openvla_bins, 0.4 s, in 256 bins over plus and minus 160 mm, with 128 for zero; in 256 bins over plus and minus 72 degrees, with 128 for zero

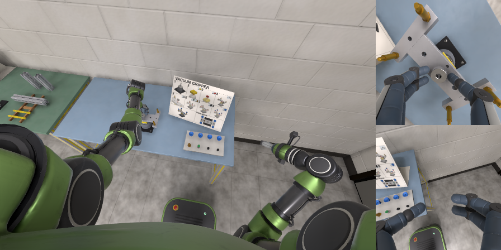R 397 96 688, 23 -6 97, 93 32 -20, 44, tips 0 -31 129, 12 30 131, -12 30 131. L -309 -70 1019, 12 43 89, -81 57 -17, 35, tips 0 26 146, 12 -25 146, -12 -26 146. Base. Camera 969, 0 -52 -85

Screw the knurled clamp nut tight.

128 128 128 128 128 128 88 128 128 128 128 128 128 128 128 128 129 128 128 128 84 54 69 128 128 128 128 128 128 128 128 128 128 128 128
